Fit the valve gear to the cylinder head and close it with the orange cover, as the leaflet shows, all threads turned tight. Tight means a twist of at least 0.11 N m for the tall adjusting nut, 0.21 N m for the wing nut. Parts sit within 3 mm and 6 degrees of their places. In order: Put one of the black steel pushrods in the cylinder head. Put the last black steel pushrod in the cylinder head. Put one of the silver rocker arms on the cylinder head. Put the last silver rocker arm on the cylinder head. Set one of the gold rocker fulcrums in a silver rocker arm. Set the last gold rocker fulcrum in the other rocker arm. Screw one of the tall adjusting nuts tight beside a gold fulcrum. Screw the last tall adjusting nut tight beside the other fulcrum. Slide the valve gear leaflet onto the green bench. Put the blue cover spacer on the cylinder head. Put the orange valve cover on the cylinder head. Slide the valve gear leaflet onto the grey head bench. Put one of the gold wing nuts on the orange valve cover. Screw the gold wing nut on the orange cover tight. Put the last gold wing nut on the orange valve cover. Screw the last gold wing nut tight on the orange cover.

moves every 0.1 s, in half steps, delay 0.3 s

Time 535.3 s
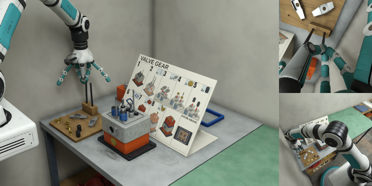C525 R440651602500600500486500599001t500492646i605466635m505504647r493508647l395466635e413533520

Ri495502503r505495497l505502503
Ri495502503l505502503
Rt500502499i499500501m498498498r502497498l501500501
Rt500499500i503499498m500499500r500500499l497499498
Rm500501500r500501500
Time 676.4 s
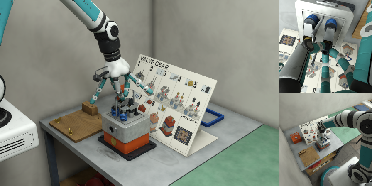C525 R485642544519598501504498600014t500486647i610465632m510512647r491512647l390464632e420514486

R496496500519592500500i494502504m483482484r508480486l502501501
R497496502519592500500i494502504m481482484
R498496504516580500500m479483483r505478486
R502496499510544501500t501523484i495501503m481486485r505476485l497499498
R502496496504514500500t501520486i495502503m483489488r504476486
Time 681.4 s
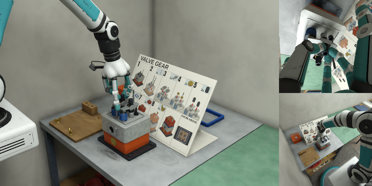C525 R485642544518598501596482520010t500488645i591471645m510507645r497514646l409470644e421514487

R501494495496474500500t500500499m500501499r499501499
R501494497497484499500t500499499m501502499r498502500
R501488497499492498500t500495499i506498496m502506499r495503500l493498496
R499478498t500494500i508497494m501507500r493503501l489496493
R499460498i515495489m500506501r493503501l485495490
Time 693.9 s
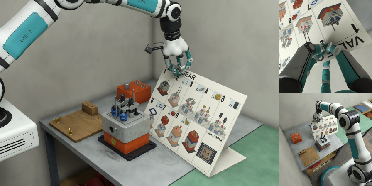C525 R541628566517597516573477564028t500490646i509498649m514526648r486522647l491497647e450539499

R554498435
R552498439l502504498
R551498441i494504497
R549500442
R546500444t500503498l502505498
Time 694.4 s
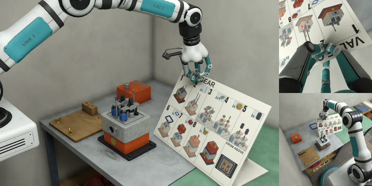C525 R556628548517597516573477564028t500490646i508499649m514527648r486522647l491497646e458543492

R542498449l501505498
R538498454
R534500459
R529498464i495504497
R525498468l501505499
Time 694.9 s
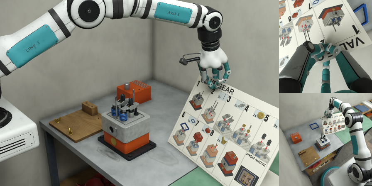C525 R568628534517597516573477564028t500489646i508499649m514527648r486522647l491497646e465550486

R519498477
R511498484t500502498
R504500491
hold
hold
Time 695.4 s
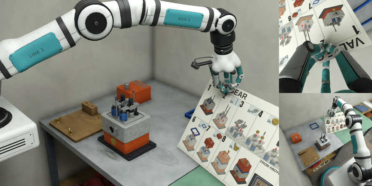C525 R577628524517597516573477564028t500489646i508499649m514527648r486521647l490497646e470556483

Rl500505499
hold
hold
hold
hold
hold
hold
hold
hold
hold
hold
hold
hold
hold
Ri496504497
hold
Rl500506499
Rt500502499
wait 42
Rm497490496
Rt500494501i503502500m500495498r499500499l492504502
Rt500467506i531493505m512511501r487516502l467495507
R500498500t500445503i553485503m524528500r475532501l443487505
Rt500448500i559481498m527531498r473535499l440485502
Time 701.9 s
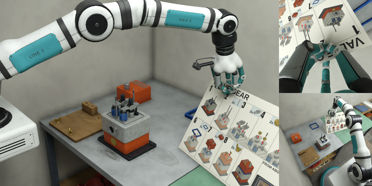C525 R578628523517597516573477564029t500489645i508499649m513527648r486521647l490497645e470557482

Rm525527496l451486495
Rt500483496i523491494m513512497l469488490
Ri509496497m505504499l491495496
Rt500496499i503497499m500499500l502499499
Rr499501500l507501502
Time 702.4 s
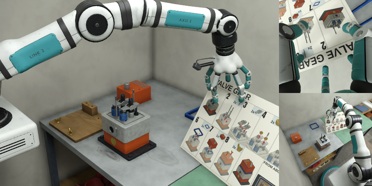C525 R578628523518597516573476564124t500431648i565482649m541558647r460556647l430482649e470557482

Rt500501500
Rl503500501
Ri500500499
R498492501l501499500
R501484502i499500499l501499500
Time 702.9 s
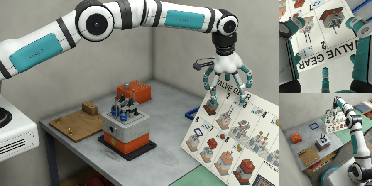C525 R578628523518597516573476564131t500426646i570478647m543559646r457559646l428479647e470557482

R502472503i499499500l502499500
R502460503
R501456502
R499460498
R486462488502504499500
R465458470503510501500
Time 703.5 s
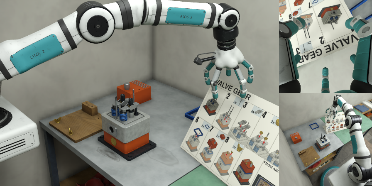C525 R579622524518597516573476564131t500426646i569478647m543559646r457559646l430477647e471558483

R453456461503514498500
R459474466507514491500
R467492476509514483500
R472500480511516479500
R472500480511516479500
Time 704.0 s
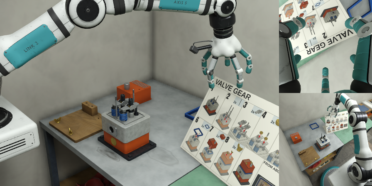C525 R574612519520597517577474559131t500426646i569477647m543559646r457559646l430477647e464544479

R470500478511516479500
R465500484515522475500
R457498491524532469500
R452498498528538469500
R455498511531538481500
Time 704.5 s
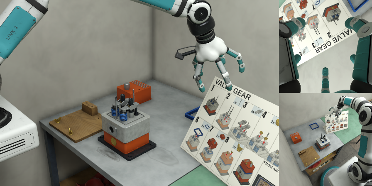C525 R567611513540589522578455544131t500426646i569477647m543559646r457559646l430477647e448525473

R462498525533536497500
R464496538535538504500
R462496558545542513500
R461496579554544519500
R468502598557544524500
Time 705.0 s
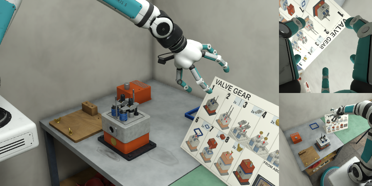C525 R556610515564573525575434502131t500426646i569477647m543559646r457559646l430477647e432515471

R478510611559544528500
R496522614557540529500
R510536610551534527500
R524550602540528527500
R533560594531524528500
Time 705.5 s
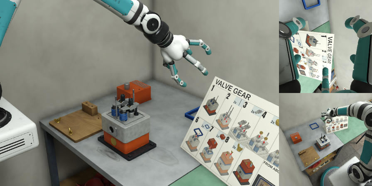C525 R548611539562571533573462443131t500426646i569477647m543559646r457559646l430477647e430515477

R543570584523520526500
R548576576514516524500
R552582567511514519500
R555586560510512513500
R555590556512510504500
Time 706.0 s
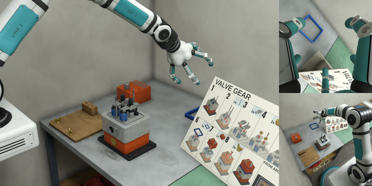C525 R553624565555572542560501420131t500426646i569477647m543559646r457559646l430477647e446531492

R554594551515510498500
R549594543513508494500
R543590533510506497500
R527558518
R511522503503500498500
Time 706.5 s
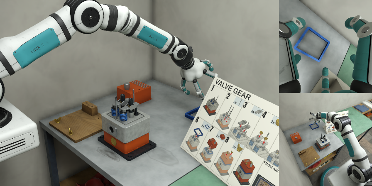C525 R569651585551574544547519414131t500426646i569477647m543559646r457559646l430477647e461560505

R502498496
hold
hold
hold
hold
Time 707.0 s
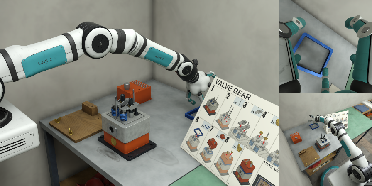C525 R576664590553571546545522414131t500426646i569477647m543559646r457559646l430477647e465578508

R501498497
hold
R499500498
hold
hold
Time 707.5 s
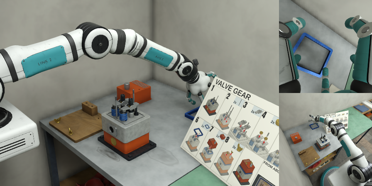C525 R576664590553571546546522414131t500426646i569477647m543559646r457559646l430477647e465578508

R498522497
R498546497
R500552496
R501542497
R498532497
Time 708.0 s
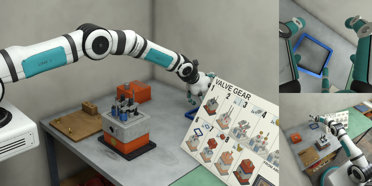C525 R576666590553571546546522414131t500426646i569477647m543559646r457559646l430477647e466580508

R495524496
R491510493
R485502486
R478500478498500504500
R472500473494500506500
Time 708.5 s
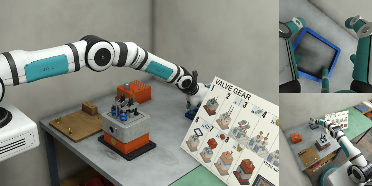C525 R576677590553571546546522414131t500426646i569477647m543559646r457559646l430477647e466589508

R462502464493500509500r499501500
R453502456492500510500l498501499
R447504450490500511500
R444504450489500513500r498501500
R445504451489500513500l497500500
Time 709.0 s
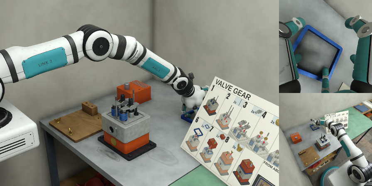C525 R570678586551573544545521413130t500426646i569477647m543559646r458558647l432477647e466578507

R450504455489500513500
R459504464492500510500
R469504472492500507500r498501500
R484502484496500505500
hold
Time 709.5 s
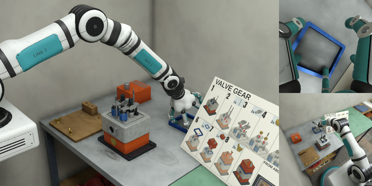C525 R555680572542583536543517411130t500426646i569477647m543559646r458559647l431477646e463563504

R503492501r497501500l497501500
R508480505
R509460507r499501500l499500500
R505448504r501500500l501500500
R503462501
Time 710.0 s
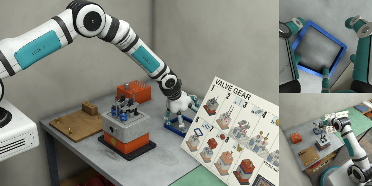C525 R550680568539586533542516411131t500426646i569477647m543559646r457559647l430477647e462560504

hold
hold
hold
R496496493482488513500t500498501i502500500m501502501r499501500l499499500
R494496487463474527500t500495501i506498500m503504501r497504500l495498500
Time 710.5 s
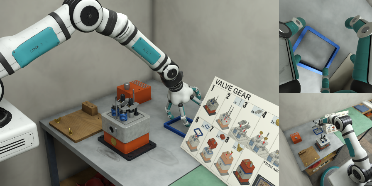C525 R552672569539586534542516411131t500426646i569477647m543559646r456560647l430478647e460556503

R495498484461472528500t500492500i509497500m505507500r495507500l492497500
R496500486470478523500t500490500i511497500m506508500r494509500l490496500
R496500489477482521500i511497500m507509500r494509500l489496500
R496502489479484520500t500492500i508498500m505507500r495507500l492497500
R497504490479484520500t500495500
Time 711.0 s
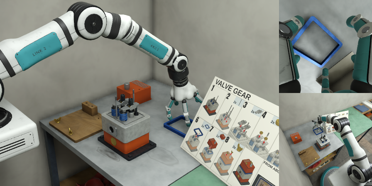C525 R551672567524595522551506415138t500423647i572476647m545562647r455562647l427477647e463563504

R496502493487488513500r499501500
hold
hold
R498498497500500500500
hold
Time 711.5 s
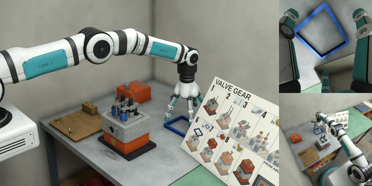C525 R550673564503600502565500424158t500410647i586472647m553573647r447573647l414472647e466582507

hold
hold
hold
R496498498
hold
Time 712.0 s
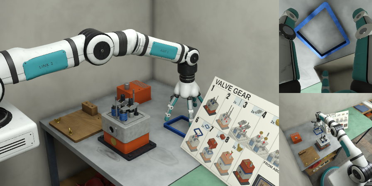C525 R549673564503600502566500425158t500410647i586473647m553573647r447573647l414472647e466583507

R496496498
hold
hold
R499528498
R499556498
R498562497
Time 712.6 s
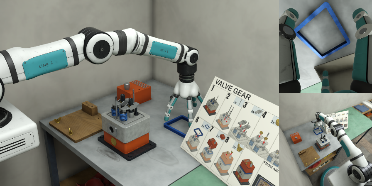C525 R549673564503600502566500425158t500410647i586473647m553573647r447573647l414472647e466582507

R499546498500500500500
R499530498
R499516498
R498506497
R498500497
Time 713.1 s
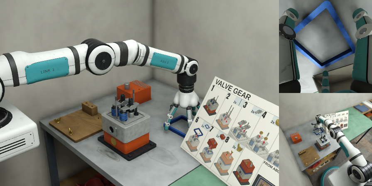C525 R549685564502600502566500424158t500410647i586473647m553573647r447573647l414472647e467593508

hold
hold
Rt500502500i498500500m499499500r501499500l502501500
Rt500505500i495501500m497496500r503496500l505502500
hold
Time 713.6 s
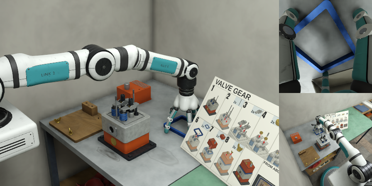C525 R549688564502600502566500424158t500412647i583473647m552571647r448571647l416473647e467596508

Rt500504500i496501500m498497500l504501500
Rt500503500i496501500m498497500r502497500l504501500
Rt500503500i496501500m498497500r502497500l504501500
Rt500503500r502497500l504501500
Rt500498500i497501500m501501500r499501500l504501500
Ri497501500l504501500
Ri497501500m501501500l504501500
Ri497501500l504501500
Ri497501500r500501500l504501500
Ri497501500m500501500l504502500
Ri497501500l504502500
Ri497501500l504502500
Ri497501500l505501500
Ri497501500l505501500
Ri497501500l505501500
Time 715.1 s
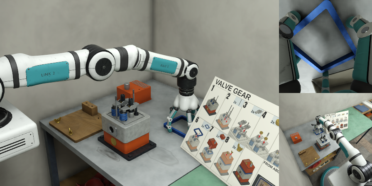C525 R549688564502600501566500424155t500415647i570477647m550569647r450569647l431478647e467596508

Ri497501500l499500500
Rt500501500i501500500l501500500
Rt500507501i495502501m497495502r503495502l506502501
Rt500511502i490503501m493490503r507491503l512504501
Rt500512501i486504500m491488503r509488503l516505500
Rt500510501i487504500
Rm495489502r505490502
Rr503490502
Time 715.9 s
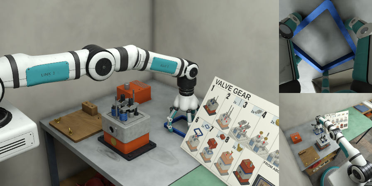C525 R549688564502600501566500424150t500418647i567478647m549568647r451568648l434479647e467596508

Rt500510502m497490502
Ri487503500r502490502l514503500
hold
hold
Rm498489502r502490502
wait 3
Rm499489502r501490502
hold
hold
R498478497
R498452497m500489502r500490502
R499412498
R495386496
R492376495r499490501l515503500
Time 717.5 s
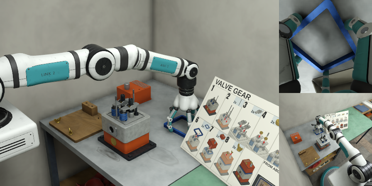C525 R549686564502600501566500425146t500419647i566478647m547566648r454566648l435479647e467594508

R489378493
R482380490
R473382486
R457392479i486504500m501490501r498490501
R443406471
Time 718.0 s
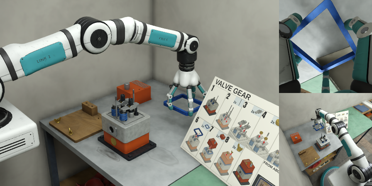C525 R548658564503600502566500425146t500418647i566478647m547566648r454566648l435479647e464571506

R429430463
R417454459
R406474456
R397486452
R392496448
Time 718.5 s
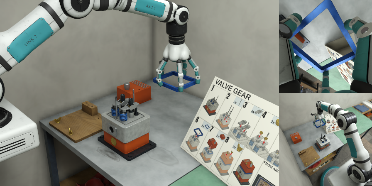C525 R535632558503600502566499425146t500418647i566478647m547566648r453566648l435479647e453542499

R391500447
R391502447498498501500
R394504447
R416528457499500503500
R452566475
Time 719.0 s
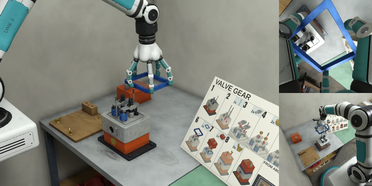C525 R507629545503600502566499424146t500418647i566478647m547566648r453566648l435479647e433520488

R482598490
R496612498
R499584498
R500534496
hold
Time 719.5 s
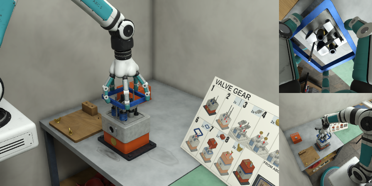C525 R489642536503600501566499425146t500418647i566478647m547566648r453566648l435479647e426516485

Rt500511502r498491501l514502500
hold
hold
hold
R502498499
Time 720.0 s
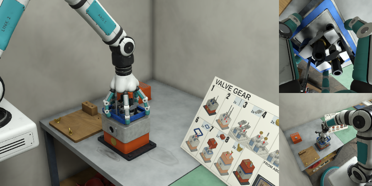C525 R489653536502600501566499425146t500418647i566478647m547566648r453566648l435479647e431519489

hold
Rm502491501r498492501l515502500
hold
hold
R501500497i485503500
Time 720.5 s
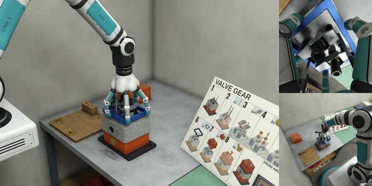C525 R489654536502600501566499425146t500418647i566478647m547566648r453566648l435479647e431520489

R501504497502498499500
R501506497
R498504497i486503500l514502500
R498504497
R499504498
R501502497
R501500497
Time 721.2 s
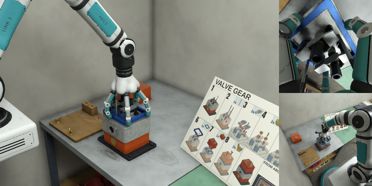C525 R489655536503600502567500426146t500418647i566478647m547566648r453566648l435479647e432520489

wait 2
Rt500509502i490502501m500494501r500495501l511502500
Rt500503500i497501500m500498500r500498500l504501500
Rt500499500i501500500m501500500r499500500l499500500
Rm501500500r499500500
Rt500499500i501500500m501501500r499501500
Ri501499500m501501500l499500500
Rt500497500i503499500m502502500r498502500l497499500
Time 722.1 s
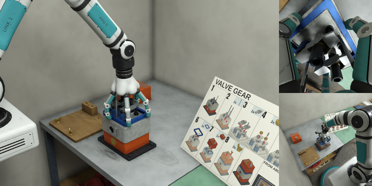C525 R489656536503600502567499426148t500417646i568478647m547567647r453567648l434479646e432521490

Rt500495500i509497500m504504500r497504500l491497500
Rt500493500i518494499r496504500l486495500
Ri521493498m503503500l484495500
R498500497t500498501i517494497l489496500
Ri510497497r499501499
Rt500501500i503499498
Ri499501501
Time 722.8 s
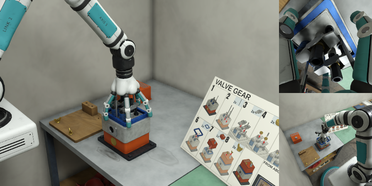C525 R489656536503600502567500426158t500409646i585472646m552572647r448572647l420474647e432521490

R501498497i497501502
R501490497i495502502
R500478496i493502502m500500499
R500444496i494502501
R499410498i497501500
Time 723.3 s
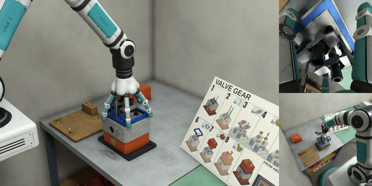C525 R489656536503600502567499426158t500410646i594470644m553573647r447573646l414472647e432521490

R499394498
R499400498
R501440497
R501482497
R502498499
